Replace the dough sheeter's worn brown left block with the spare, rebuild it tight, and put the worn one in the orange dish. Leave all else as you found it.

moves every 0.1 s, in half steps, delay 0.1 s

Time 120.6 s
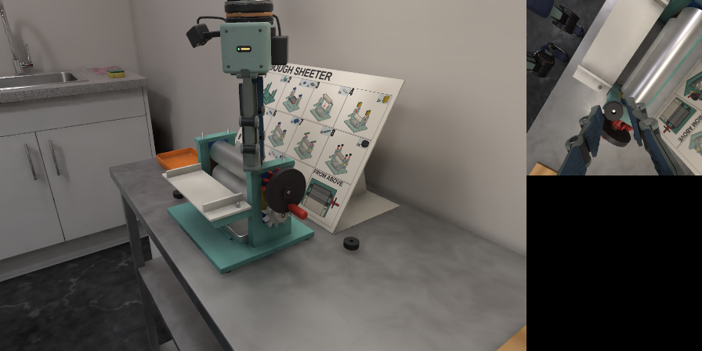C524 R498550380501600500525500597036e444424338

R499500498500610500500
R500500500500610500500
R500500500500610500500
R500500500498610501500
R500500500498602501500
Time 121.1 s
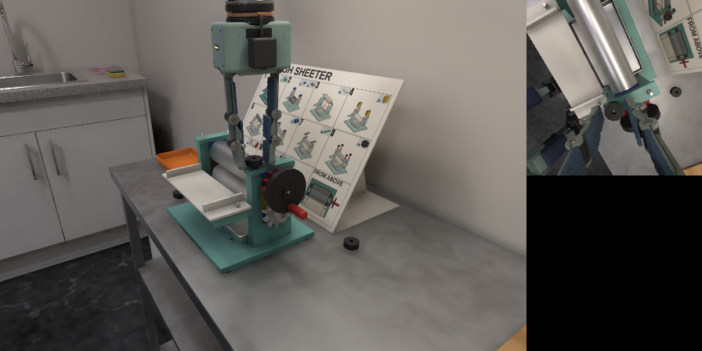C524 R498550380500600500596500528036e441424342

R500500500500562500500
hold
hold
hold
R500500500500500500464
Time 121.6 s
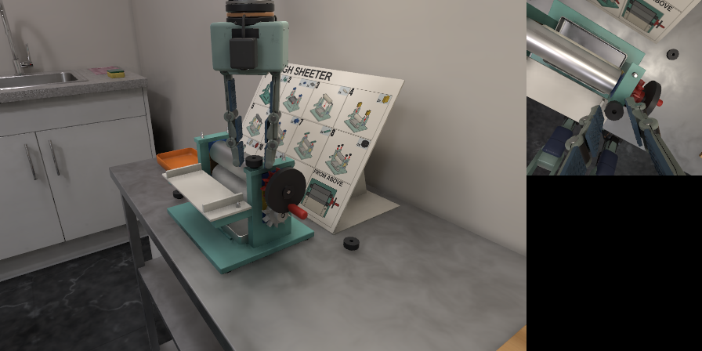C524 R497550380500600500598500479036e439425345

R500500500500496500500
R500500500500476500500
R501500502500452500500
R500500500500424500500
R500500500500400500500
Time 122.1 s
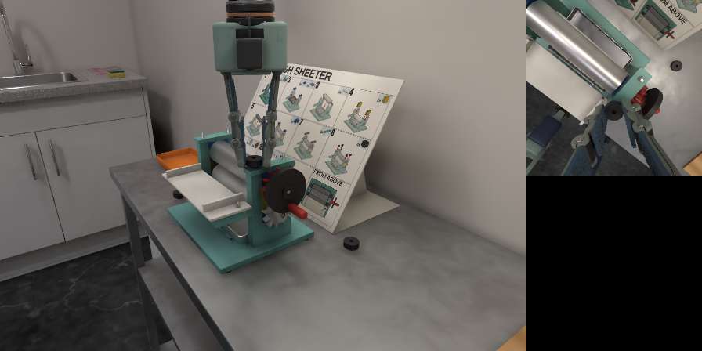C524 R498550380500600500599500515025e440425343

R500500500500392500500
R500500500502392499500
R500500500502392499500
R500500500500390500500
R500500500500388500500
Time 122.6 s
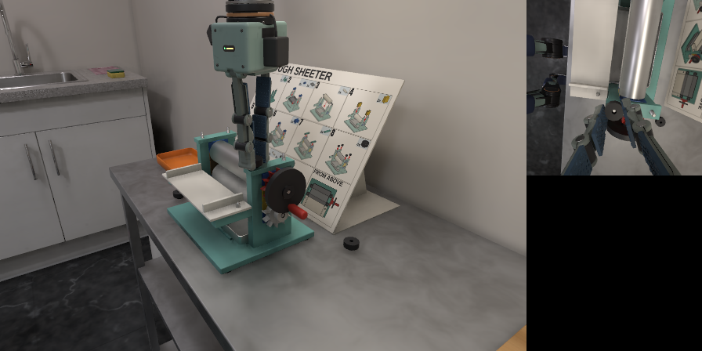C524 R498550380500600500548500588024e443424340

R500500500502388499500
R500500500502390499500
R500500500500392500500
R500500500500390500500
R500500500500390500500
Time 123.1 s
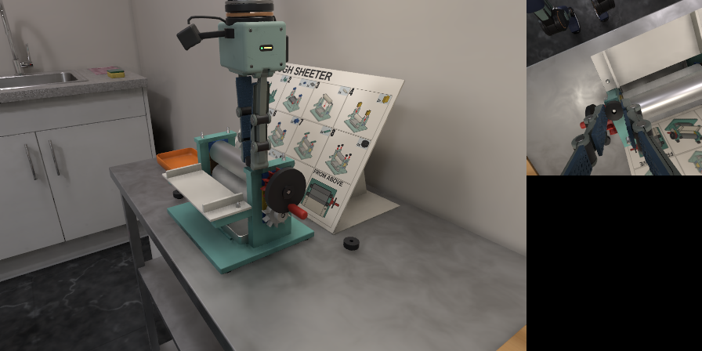C524 R498550380500600500447500585024e446424336

R500500500500390500500
R500500500500390500500
R500500500500390500500
R500500500500390500500
R500498500502390499500
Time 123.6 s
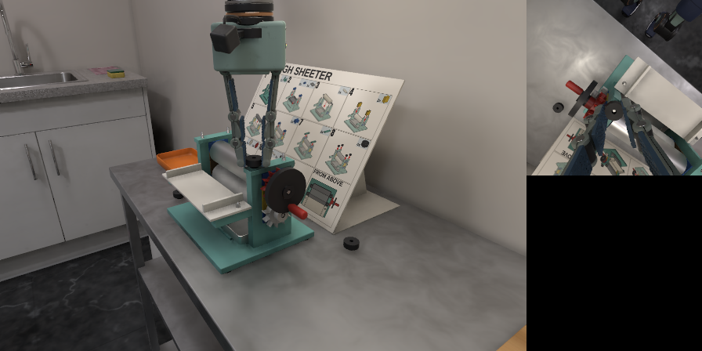C524 R498550380500600500401500487024e450424331

R500498500502388499500
R500498500500390500500
R500498500500390500500
R500498500500390500500
R500498500502392499500
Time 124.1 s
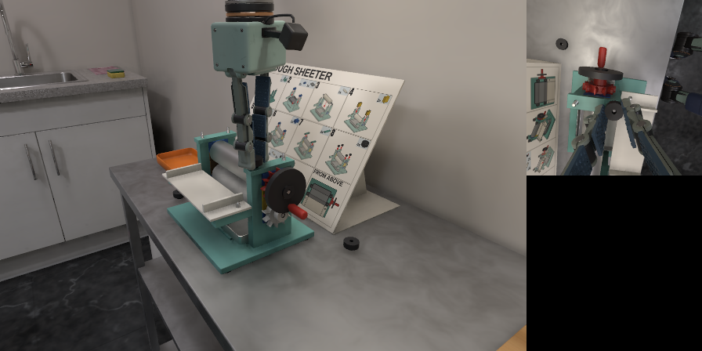C524 R497550380500600500452500412024e454425327

R500498500502388499500
R500498500502400499500
R500498500502440499500
R500498500502478499500
hold
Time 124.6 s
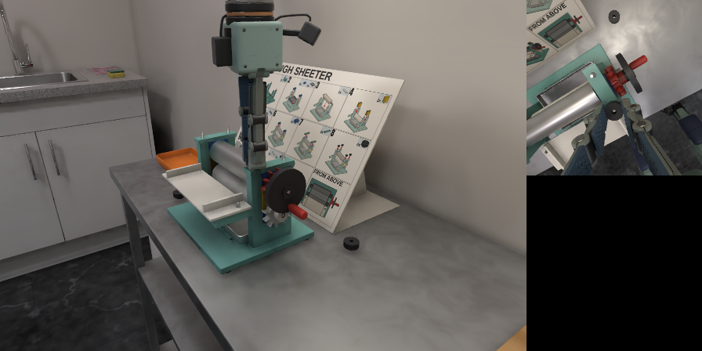C524 R497550380500600500531500405024e458426323

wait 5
R501496502
hold
hold
R500496500500500500512
R500496500500506500500
R500498500502524499500
R500502500500548500500
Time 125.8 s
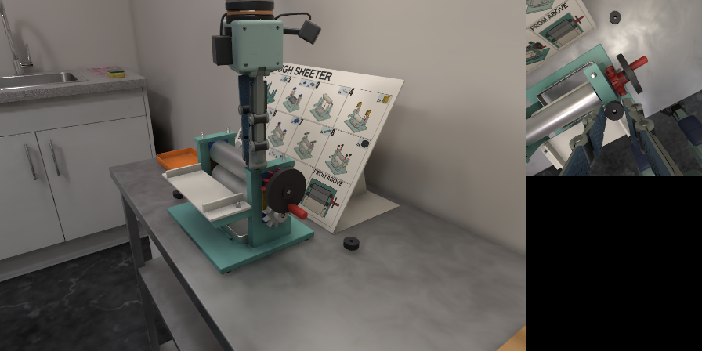C524 R498549380500600500529500404034e457426323

R500500500501576502500
R500500500501598502500
R499500498500606500500
R500500500498610501500
R500500500498608501500
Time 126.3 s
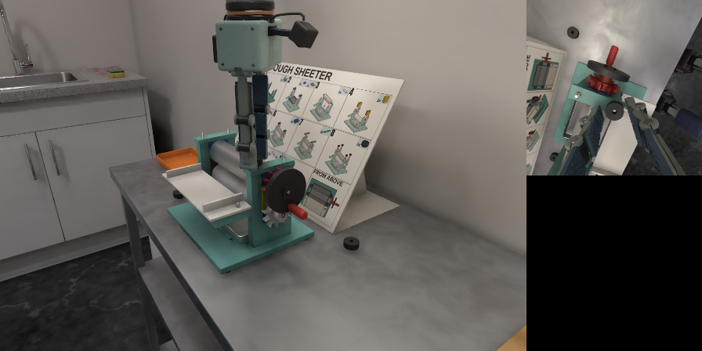C524 R498549380500600501447501415037e453425327

R500500500500612500500
R500500500500610500500
R500500500500610500500
R500500500500608500500
R499500498500610500500
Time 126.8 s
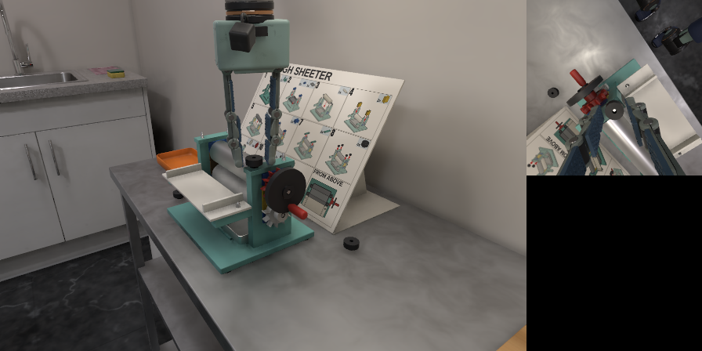C524 R498549380500600501400500503037e449424332

R500500500498610501500
R500500500501608502500
R500502500500610500500
R499500498500612500500
R500500500500610500500
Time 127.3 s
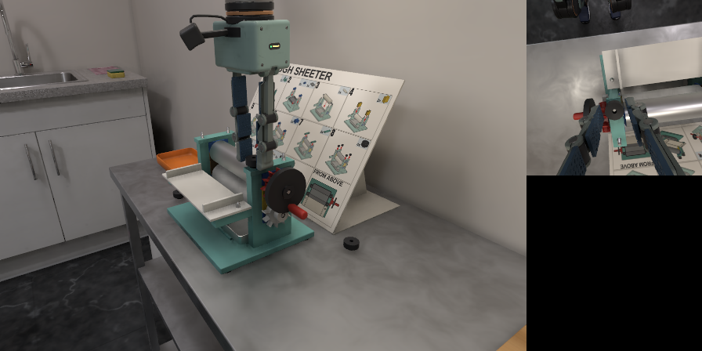C524 R498550380500600500444500583037e446424335

R500500500500610500500
R500500500500608500500
R500500500500610500500
R500500500500608500500
R500500500500610500500
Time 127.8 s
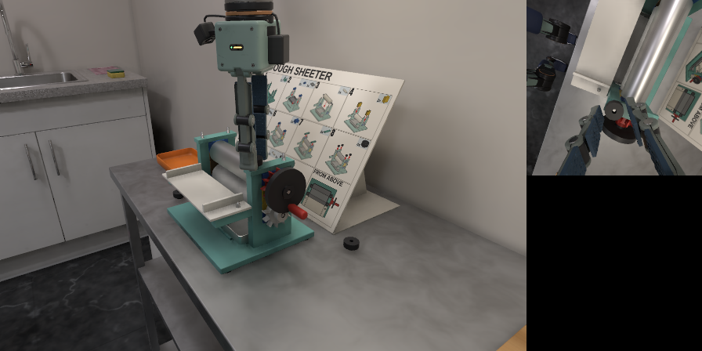C524 R498549380500600500543500590037e443424339

R500500500500608500500
R500500500500608500500
R500500500500612500500
R500500500500604500500
R500500500500564500500
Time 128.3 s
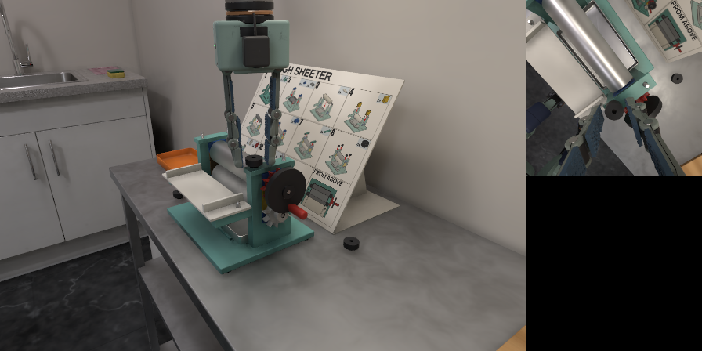C524 R497549380500600500600500507036e440425343

hold
R500500500500502500500
hold
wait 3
R500502500
hold
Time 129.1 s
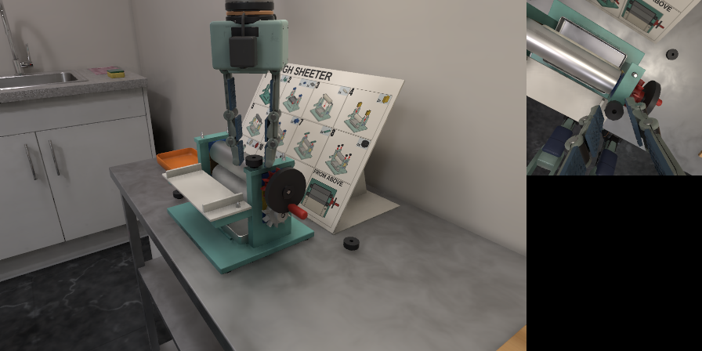C524 R497549380500600500598500479037e439425345

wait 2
R500500500500500500464
R500500500500496500500
R500500500500476500500
R502500499500452500500
R500500500500424500500
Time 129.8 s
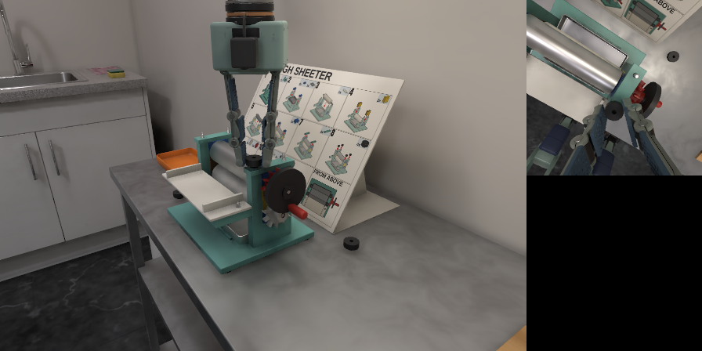C524 R497550380500600500599500487027e439425344

R500500500500402500500
R500500500500392500500
R500500500500392500500
R500500500500388500500
R500500500500390500500
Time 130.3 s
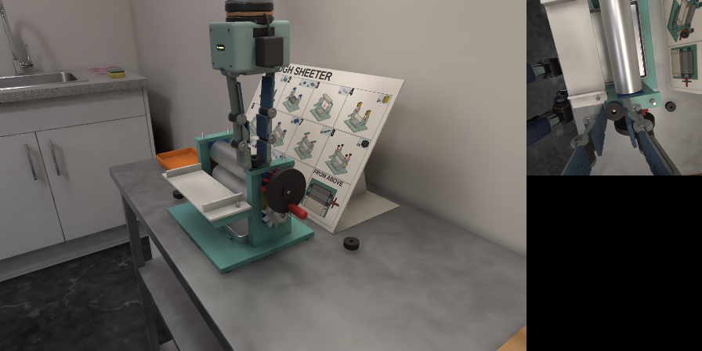C524 R498550380500600500565500576026e443424340

R500500500500388500500
R500500500500390500500
R500500500500390500500
R500500500500392500500
R500500500500390500500
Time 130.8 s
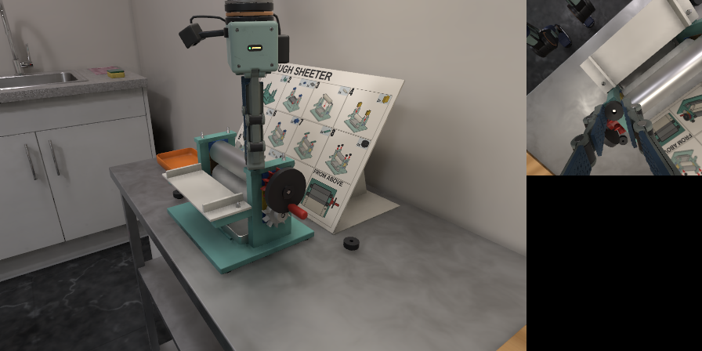C524 R498550380500600500476500597026e445424336

R500498500500390500500
R500498500500390500500
R500498500500390500500
R500498500500390500500
R500498500502390499500
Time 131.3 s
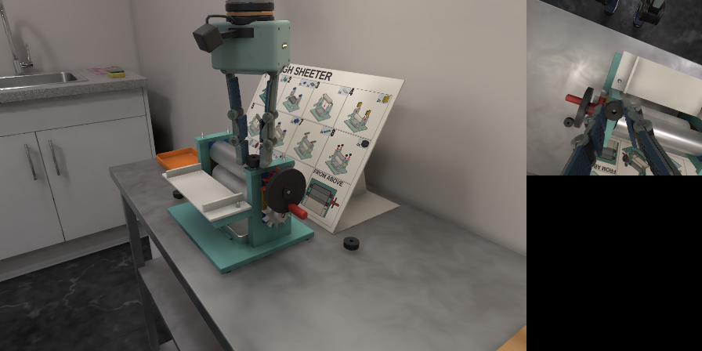C524 R498550380500600500404500528026e449424332

R500498500502392499500
R500498500501390497500
R500498500501390497500
R500498500502388499500
R500498500502388499500
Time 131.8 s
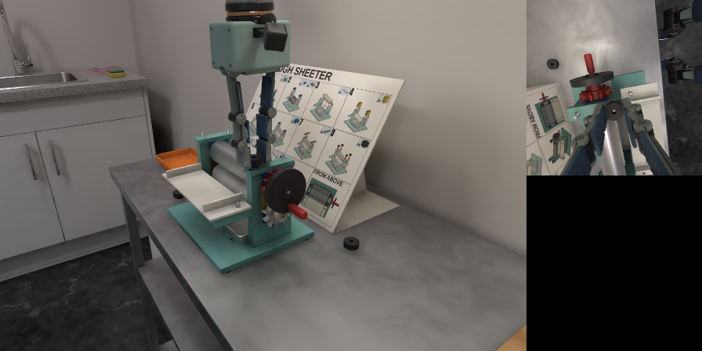C524 R497550380500600500427500431026e453425328

R500498500502390499500
R500498500502392499500
R500498500502398499500
R500498500502436499500
R500498500502480499500
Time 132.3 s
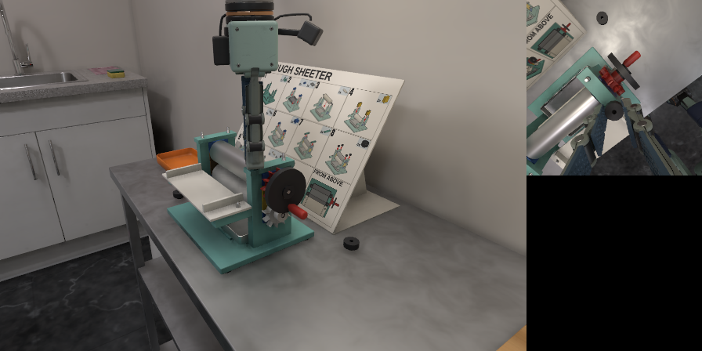C524 R497550380500600500522500402026e457426324

hold
hold
R500498500501500502510
R500498500501504502500
R500498500502524499500
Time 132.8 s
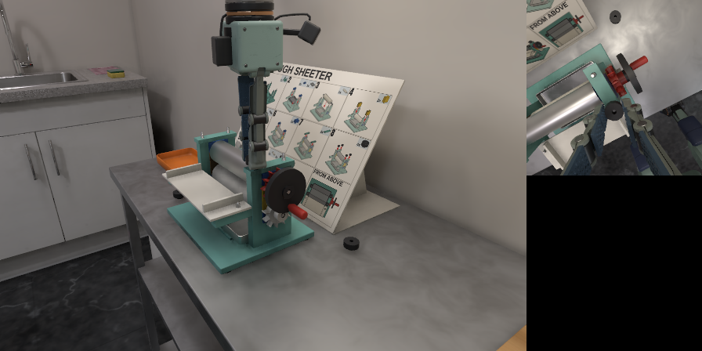C524 R498549380500600500530500404032e458426323

R500500500500548500500
R498500501500578500500
R500502500500600500500
R500500500500606500500
R500500500501610502500
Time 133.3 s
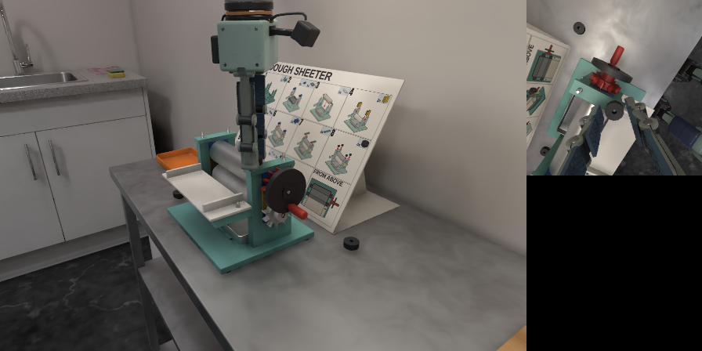C524 R498550380500600500457500410036e454425327

R500500500501612502500
R500500500500612500500
R500500500498610501500
R500500500498608501500
R500500500500608500500
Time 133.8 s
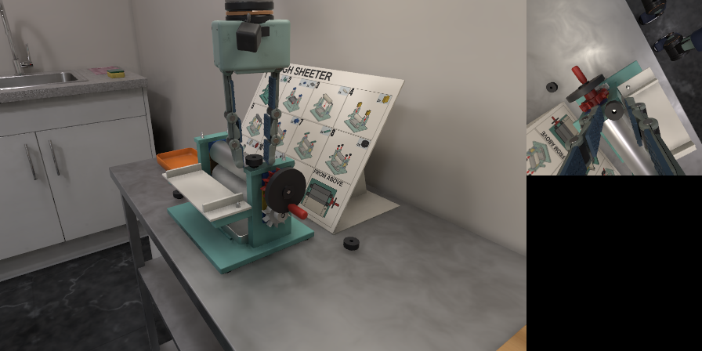C524 R498549380500600500402500482036e450424330

R500500500500610500500
R500500500500610500500
R500500500500610500500
R500500500500610500500
R500500500500608500500
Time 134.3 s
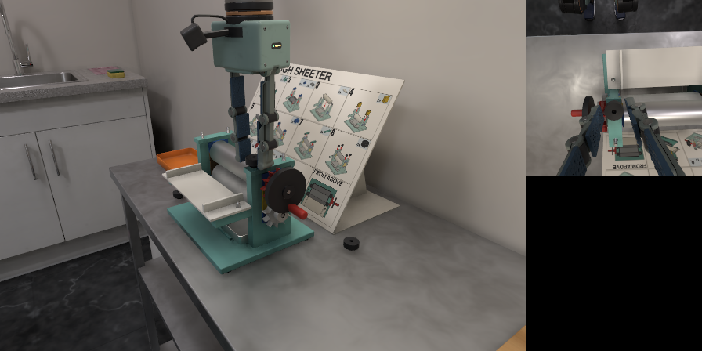C524 R498549380501600500445500583036e446424335

R500500500500608500500
R500500500500608500500
R500500500500610500500
R500500500501610502500
R500500500500610500500
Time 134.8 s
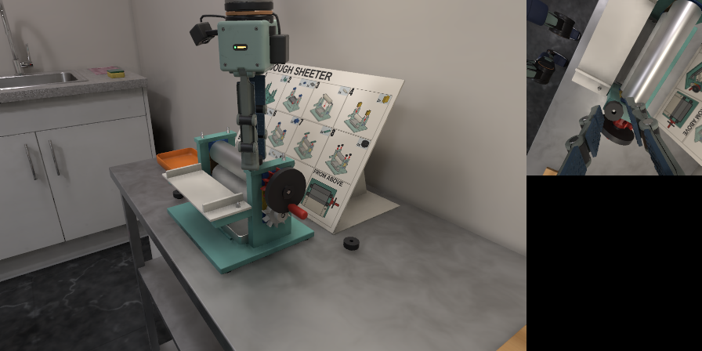C524 R498549380500600500535500594036e444424338

R500500500500608500500
R500500500500608500500
R501500497500608500500
R500500500500608500500
R500502500500602500500
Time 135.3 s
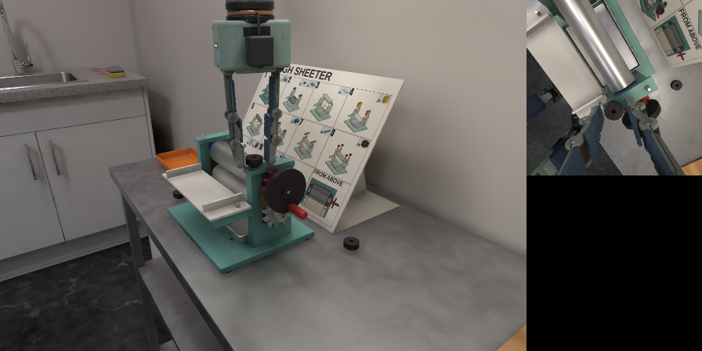C524 R498549380500600500598500518036e440424342

R500502500500564500500
R500500500
hold
hold
R500500500500498500464
R500500500500494500500
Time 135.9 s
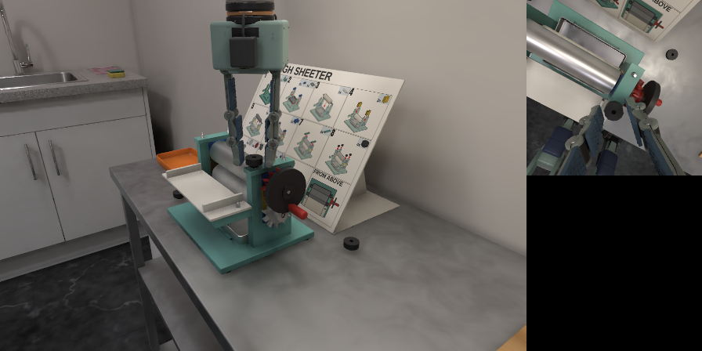C524 R498550380500600500598500479036e439425345

R500500500500476500500
R501500502500452500500
R501500502500424500500
R500500500500400500500
R500500500500394500500
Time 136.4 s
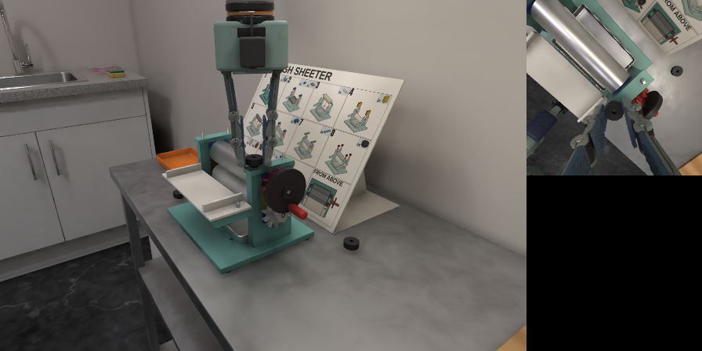C524 R498550380500600500597500524026e441424342

R500498500500392500500
R500498500500390500500
R500498500500390500500
R500498500500392500500
R500498500502390499500
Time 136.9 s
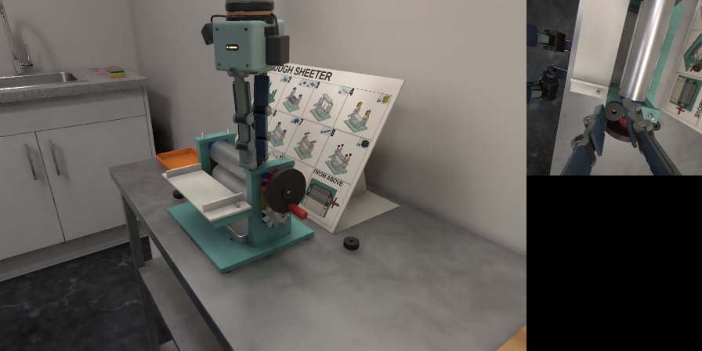C524 R498550380500600500538500592026e443424339

R500498500502392499500
R500498500500388500500
R500498500500392500500
R500498500500392500500
R500498500500392500500
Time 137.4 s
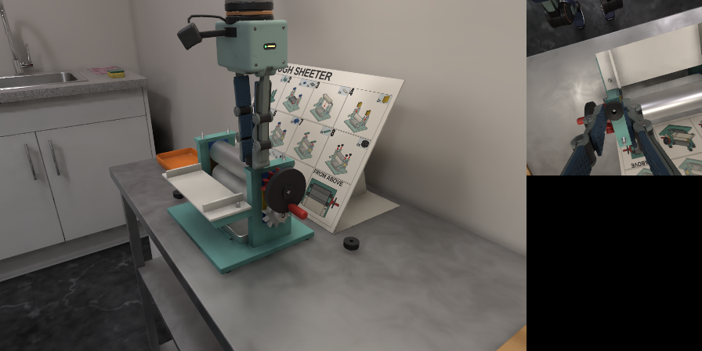C524 R498550380501600500438501579026e446424335

R500498500500388500500
R500498500500390500500
R500498500500390500500
R500498500500392500500
R500498500500392500500
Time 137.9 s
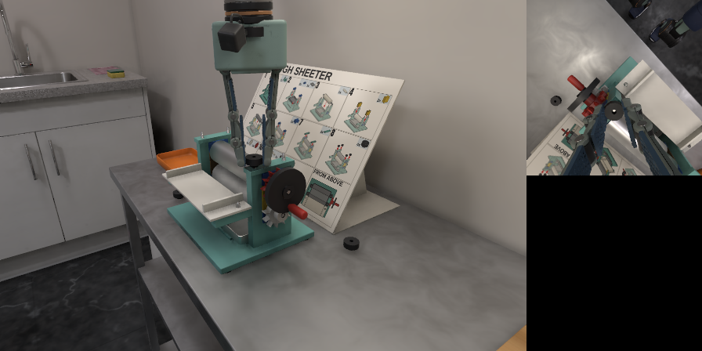C524 R497550380501600500403501476026e450424330

R500498500500390500500
R500498500500390500500
R500498500500392500500
R500498500500392500500
R500498500500388500500
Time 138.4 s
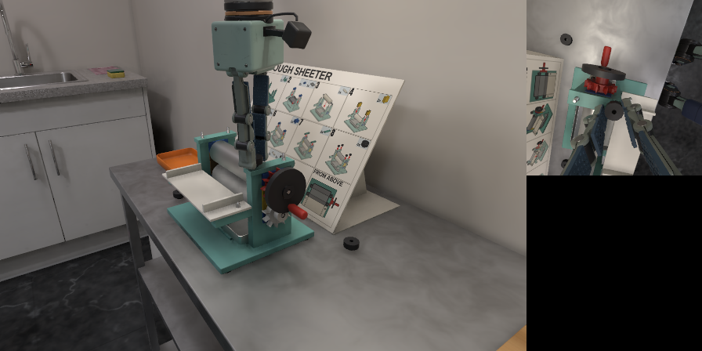C524 R497550380500600501472501404026e455425325

R500498500500398500500
R500498500500436500500
hold
hold
hold
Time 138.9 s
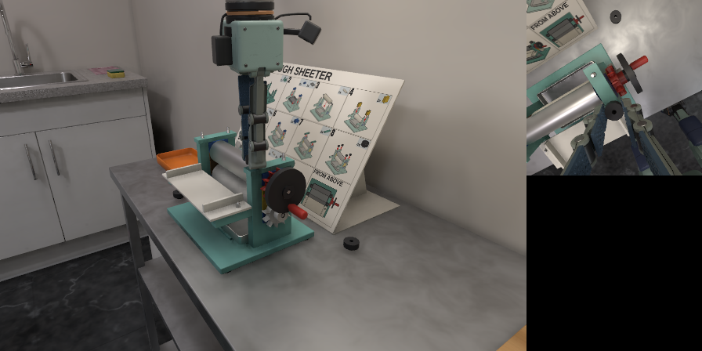C524 R497550380500600501531501405026e457426323

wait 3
R500496500
hold
hold
R501496502500500500511
R501496502500504500500
R498498501500524500500
R497502499498548501500
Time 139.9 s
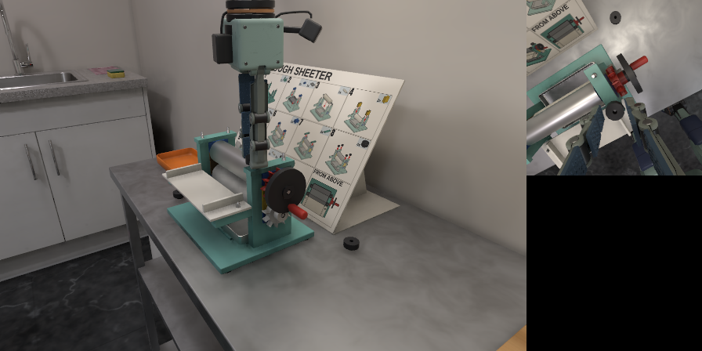C524 R498549380500600501523501403037e457426323

R499500498498576501500
R502500499500598500500
R500500500500608500500
R500500500500608500500
R500500500500610500500
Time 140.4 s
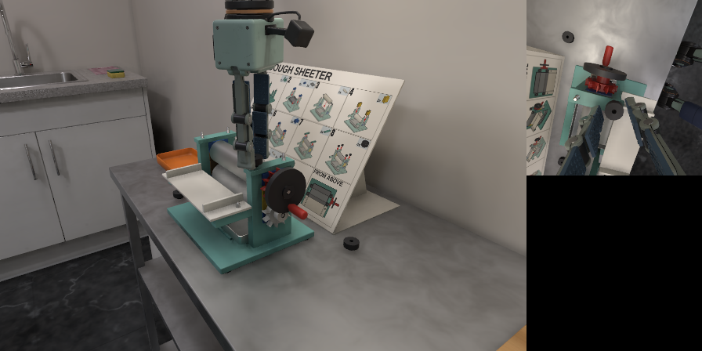C524 R498549380500600501447501415037e453425327

R500500500498610501500
R500500500498608501500
R500500500500610500500
R500500500500608500500
R500500500500610500500
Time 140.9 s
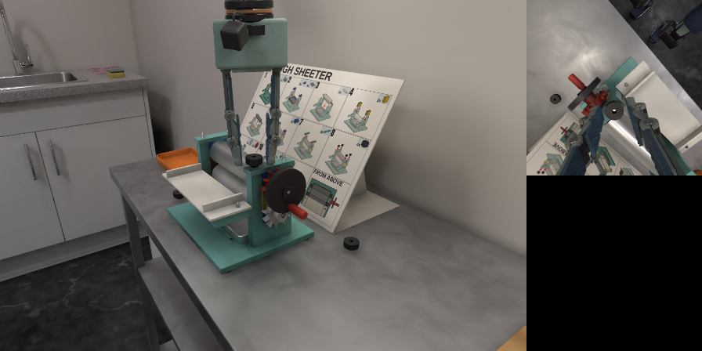C524 R498549380500600500400500503037e449424331

R500500500500610500500
R500500500500610500500
R500500500500608500500
R500500500500610500500
R500500500501610502500
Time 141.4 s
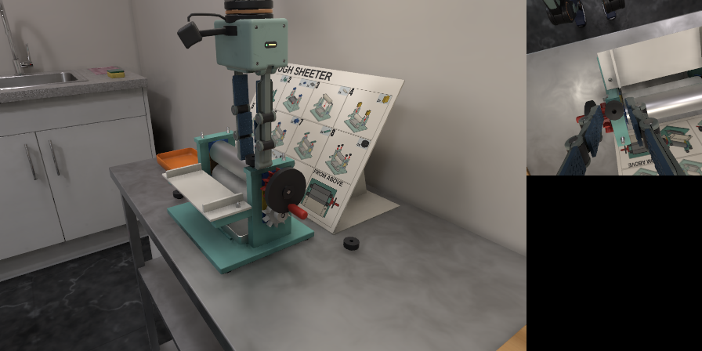C524 R498549380501600500453500588037e446424335

R500500500501610502500
R500500500500610500500
R500500500500610500500
R500500500500612500500
R500500500500608500500
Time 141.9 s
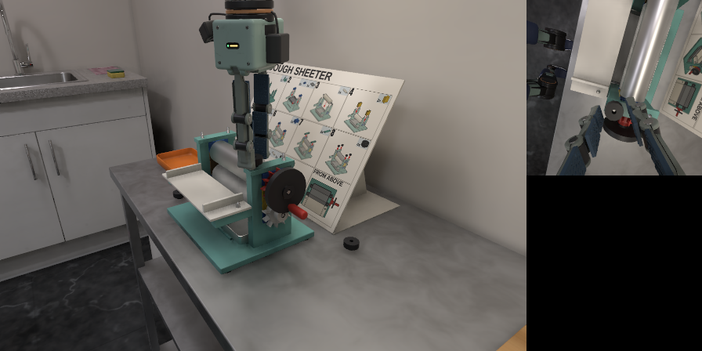C524 R498549380500600500553500585037e443424339

R500500500500610500500
R500500500500608500500
R500502500500608500500
R500502500500604500500
R500500500500562500500
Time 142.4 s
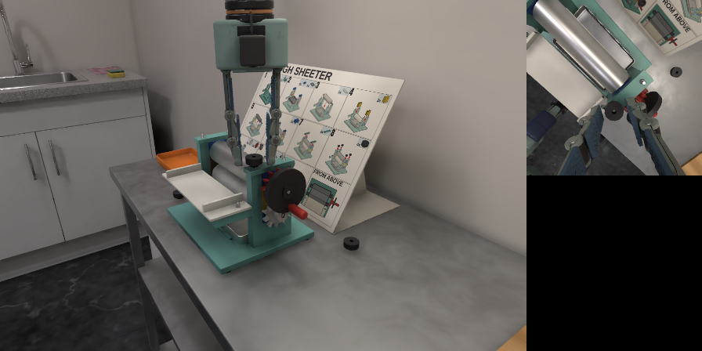C524 R498549380500600500599500488037e439425344

R500498500500522500500
hold
R500500500
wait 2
R500502500
hold
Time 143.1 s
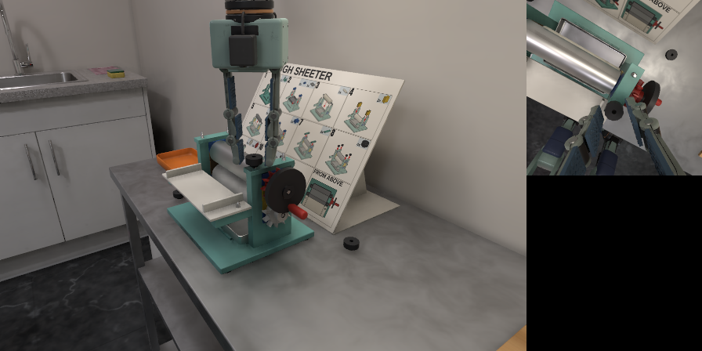C524 R498549380500600500598500479037e438425344

hold
hold
R500500500500498500464
R500500500500492500500
R500500500500466500500
R500500500500434500500
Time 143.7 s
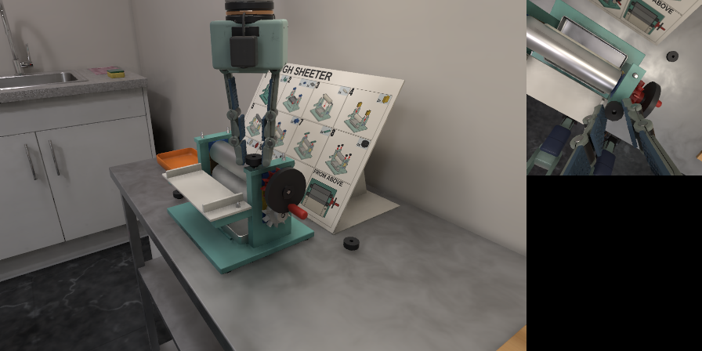C524 R497549380500600500599500485026e439425344

R502500499500408500500
R502500499500394500500
R500498500500390500500
R500498500500392500500
R500498500500390500500
